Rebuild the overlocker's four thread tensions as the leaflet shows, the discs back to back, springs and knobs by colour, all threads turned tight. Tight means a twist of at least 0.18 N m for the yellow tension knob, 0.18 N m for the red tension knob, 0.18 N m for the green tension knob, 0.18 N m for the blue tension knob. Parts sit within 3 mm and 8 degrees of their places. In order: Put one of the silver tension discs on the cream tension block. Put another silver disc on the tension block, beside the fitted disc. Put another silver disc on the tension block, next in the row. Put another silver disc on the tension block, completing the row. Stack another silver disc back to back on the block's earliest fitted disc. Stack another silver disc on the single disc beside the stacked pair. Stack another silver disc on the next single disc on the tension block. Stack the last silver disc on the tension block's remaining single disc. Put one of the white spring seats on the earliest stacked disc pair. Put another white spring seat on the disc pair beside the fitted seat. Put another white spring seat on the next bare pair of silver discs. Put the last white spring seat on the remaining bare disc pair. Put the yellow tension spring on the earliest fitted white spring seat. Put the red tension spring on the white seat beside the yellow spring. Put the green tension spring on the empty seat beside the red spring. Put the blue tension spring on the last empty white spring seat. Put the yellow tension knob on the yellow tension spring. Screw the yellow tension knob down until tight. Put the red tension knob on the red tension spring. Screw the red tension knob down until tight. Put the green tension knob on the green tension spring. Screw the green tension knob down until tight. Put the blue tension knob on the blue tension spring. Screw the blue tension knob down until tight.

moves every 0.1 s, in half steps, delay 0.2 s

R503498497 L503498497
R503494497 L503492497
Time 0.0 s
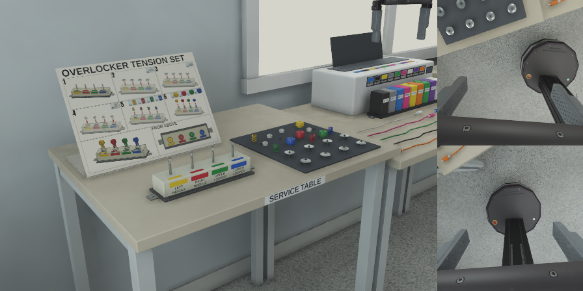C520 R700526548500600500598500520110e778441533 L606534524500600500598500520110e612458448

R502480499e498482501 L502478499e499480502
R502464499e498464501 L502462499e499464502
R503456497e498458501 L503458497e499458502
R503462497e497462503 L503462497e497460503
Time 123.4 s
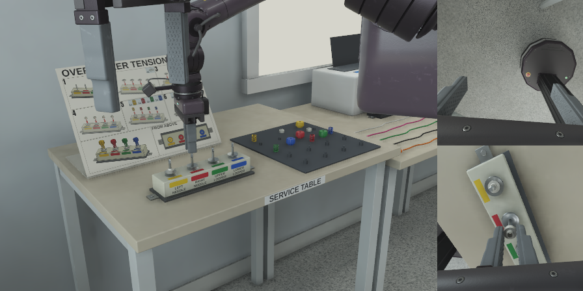C520 R479591496500600500472500596016e541493525 L480524358500600500544500590110e544448317

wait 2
R502500501
R502502501
R504504501
R504508501
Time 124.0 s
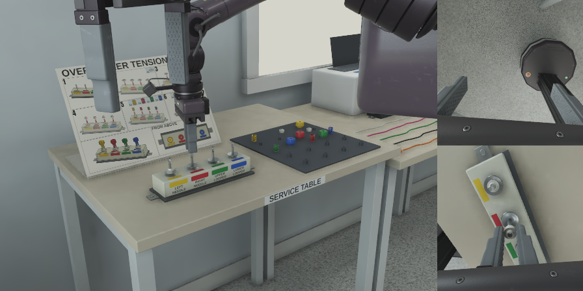C520 R479591496500600500472500596016e541493525 L480524358500600500544500590110e544448317

R504510501
R502510501
R502510501
R502508501
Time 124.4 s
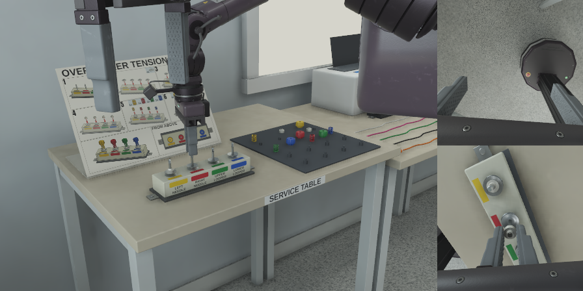C520 R479593496500600500472500596016e541494525 L480524358500600500544500590110e544448317

R502504501
hold
R502500501
hold
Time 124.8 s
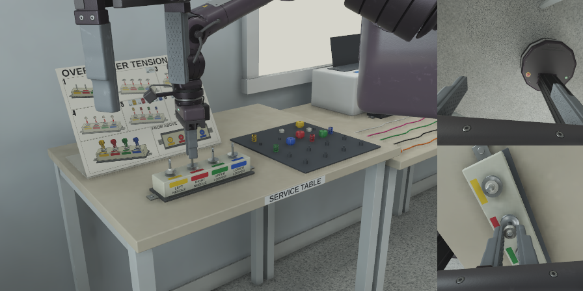C520 R479595496500600500472500596016e541495525 L480524358500600500544500590110e544448317

hold
R502502501
R502506501
R502508501
R502510501
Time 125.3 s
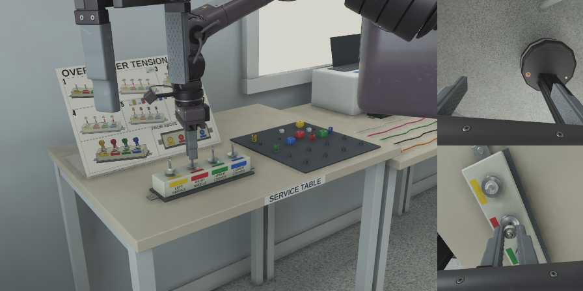C520 R479595496500600500472500596016e541495525 L480524358500600500544500590110e544448317

R502510501
R502510501
R502510501
R502510501
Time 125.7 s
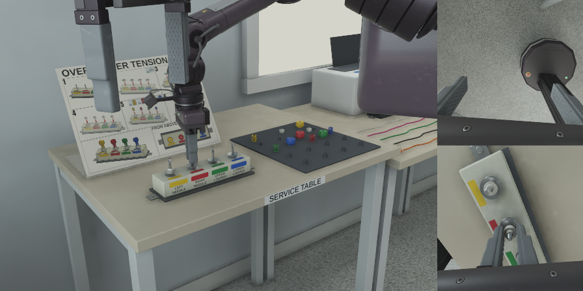C520 R479598496500600500472500596016e540497524 L480524358500600500544500590110e544448317

R502510501
hold
hold
hold
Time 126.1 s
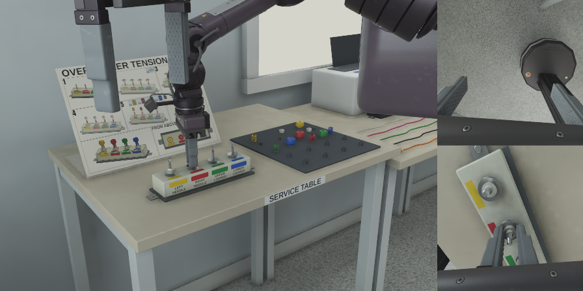C520 R479600496500600500472500596016e540498524 L480524358500600500544500590110e544448317

R502500501500500500513
hold
hold
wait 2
R504498499
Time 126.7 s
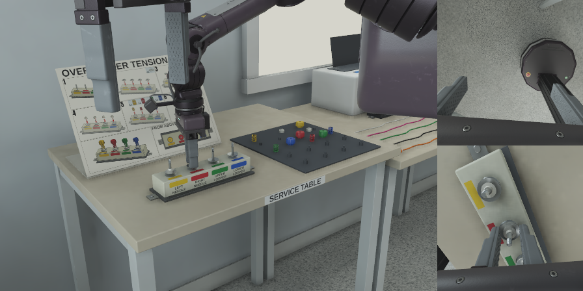C520 R479600497501600500472500596029e540498524 L480524358500600500544500590110e544448317

R504486499
R504466501
R513454515
R530450537e532468530
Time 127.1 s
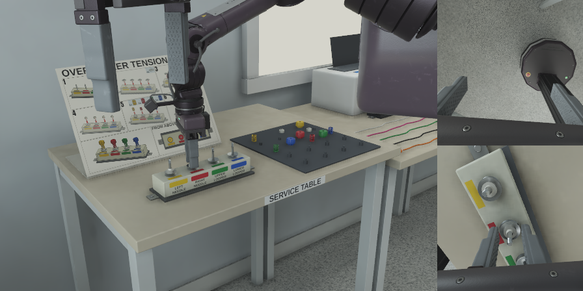C520 R479599496501600500472500596029e540498524 L480524358500600500544500590110e544448317

R547462561e551468543
R560482580
R566496589
R567500591
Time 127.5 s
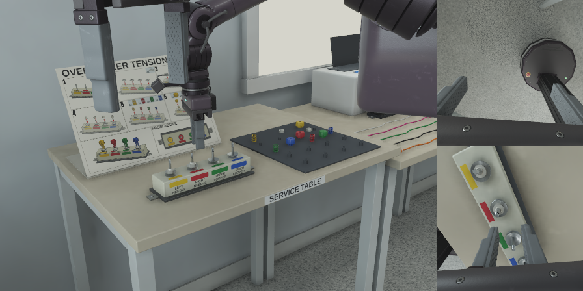C520 R485590504500600500472500596029e548491531 L480524358500600500544500590110e544448317

R568504588500500500500
R568504586e572496533
R566506589e571496527
R566510587e567500522
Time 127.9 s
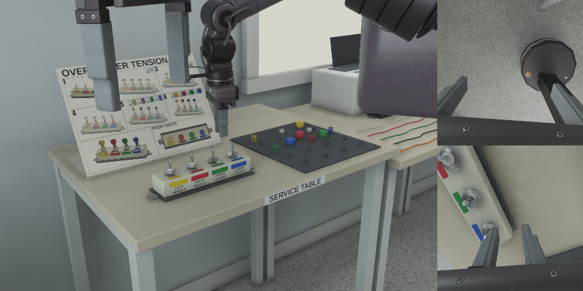C520 R499590524500600500472500596029e565491541 L480524358500600500544500590110e544449317

R566514587
R566516589
R566518589
R566518587
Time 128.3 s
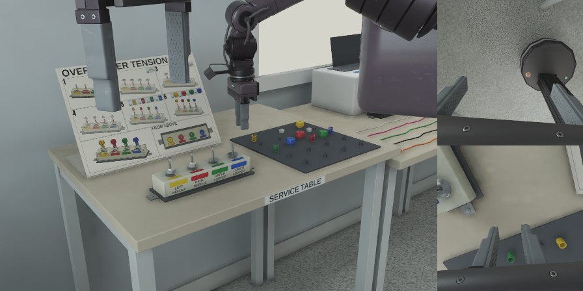C520 R513592543500600500472500596029e580491547 L480524358500600500544500590110e544448317

R565518585
R565518585
R565518585
R563518585e525522501 Le496498501
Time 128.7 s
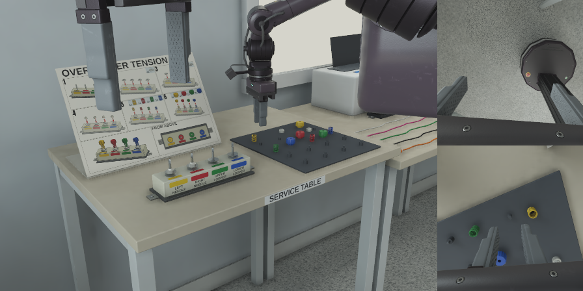C520 R528596563500600500472500596029e593494548 L480524358500600500544500590110e544448317

R559520578
R550522562
R534520544
R520518523
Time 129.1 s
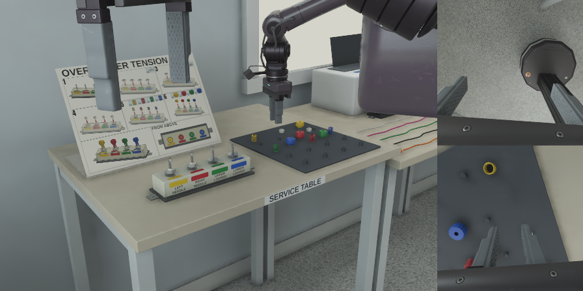C520 R541601582500600500472500596029e599498549 L480524358500600500544500590110e543448317

R509514508
hold
hold
hold
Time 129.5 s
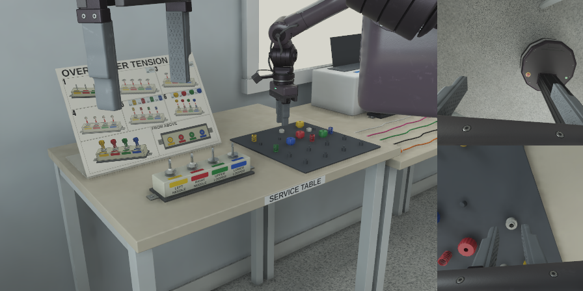C520 R546605589500600500472500596029e598500549 L480524358500600500544500590110e543448317

hold
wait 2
R499498496
R498498494
hold
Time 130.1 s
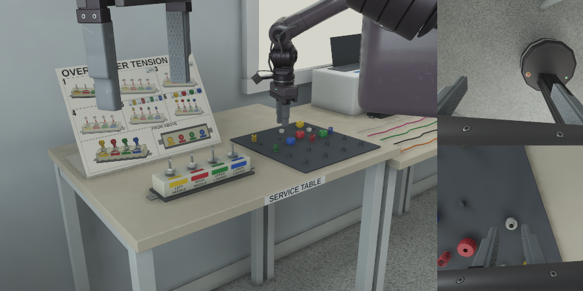C520 R546606589500600500472500596029e598500549 L480524358500600500544500590110e543448317

hold
R501500502
R501504504
R501514502
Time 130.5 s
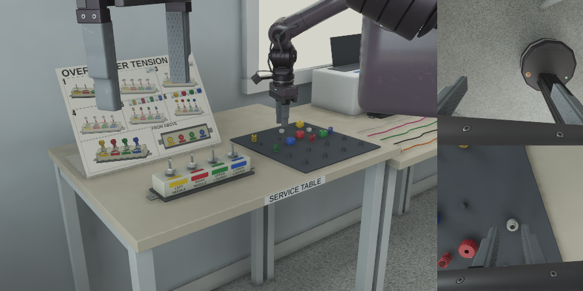C520 R546606588500600500472500596029e598500549 L480524358500600500544500590110e543448317

R500524500
R501522498
R501514498
R501506498
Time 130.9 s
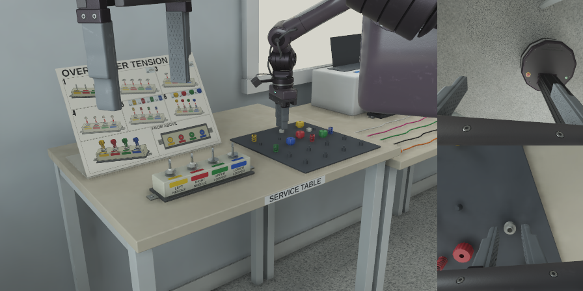C520 R546609589500600500472500596029e596501549 L480524358500600500544500590110e543448317

hold
hold
R501498498500500500471
hold
hold
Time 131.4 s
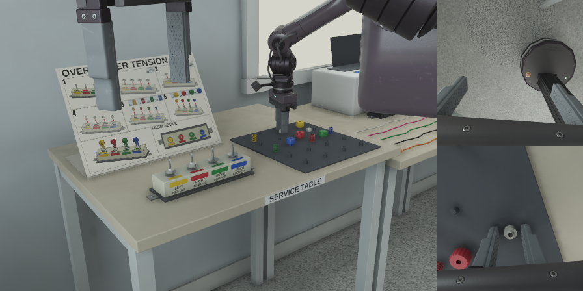C520 R546611589500600500472500596029e595502549 L480524358500600500544500590110e544448317

hold
hold
hold
R501494498
R499476498
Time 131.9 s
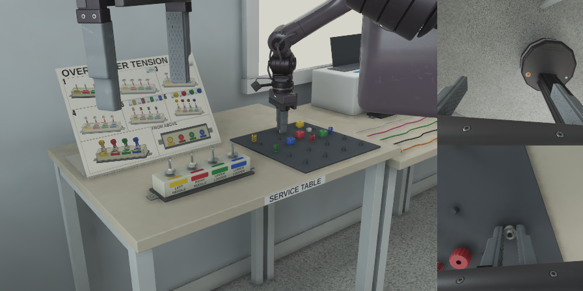C520 R546611589500600500472500596016e595502549 L480524358500600500544500590110e543448317

R498458494
R485450471
R467452445
R452462424
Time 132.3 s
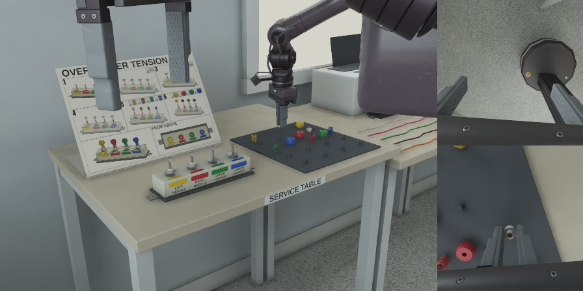C520 R545605588500600500472500596016e597500549 L480524358500600500544500590110e543448317

R447474414e488488502
R443478408e478486502
R444478410e471492500
R444480410e460490499
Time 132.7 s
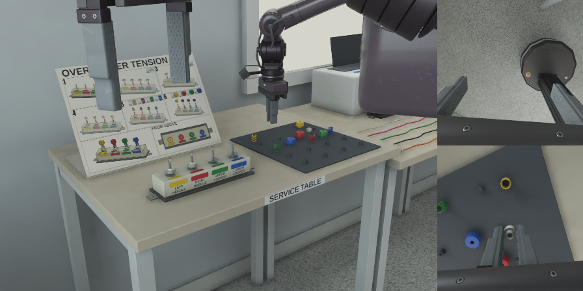C520 R534598571500600500472500596016e598498549 L480524358500600500544500590110e543448317

R444480410
R444478410
R446480410
R444478410
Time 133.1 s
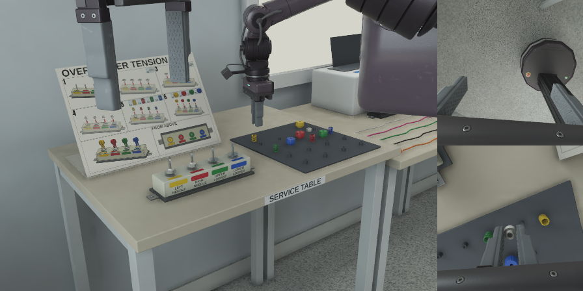C520 R522594551500600500472500596016e591495548 L480524358500600500544500590110e543448317

R444480410e431492485
R443484408e430492483
R443488408e424496475
R446492410e422488469
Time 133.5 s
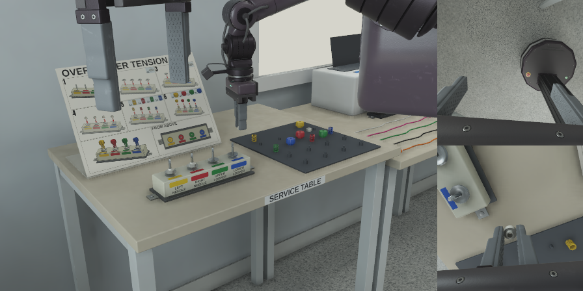C520 R509589532500600500472500596016e578494546 L480524358500600500544500590110e543448317

R447492414e420482461
R452496424e430488462
R463506440
R478512463
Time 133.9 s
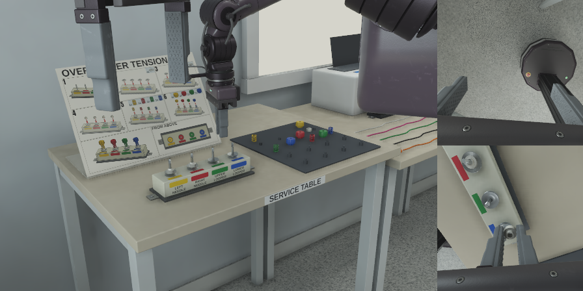C520 R496588512500600500472500596016e561491540 L480524358500600500544500590110e544448317

R490514482
R498510494
hold
hold
